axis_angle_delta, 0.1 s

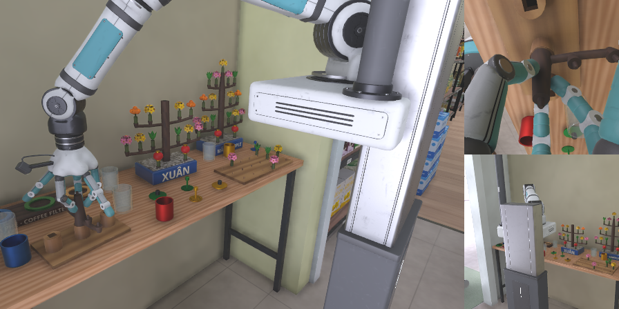R 514 417 105, 0 0 -100, 41 -91 0, 18, tips 0 -18 148, 113 -37 129, 10 14 148, -10 13 148, -113 -36 129. Base. Camera -183 727 500, 56 -75 -34, -79 -61 5

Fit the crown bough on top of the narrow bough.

position: 0.0 0.0 -0.1; gripper: 0.1; thumb: 0.0 2.2 -1.5; index: -0.4 0.2 0.4; middle: -1.2 -1.7 -1.3; ring: 1.2 -1.5 -1.2; little: 0.6 0.2 0.5
base: 0.0 0.0 0.0
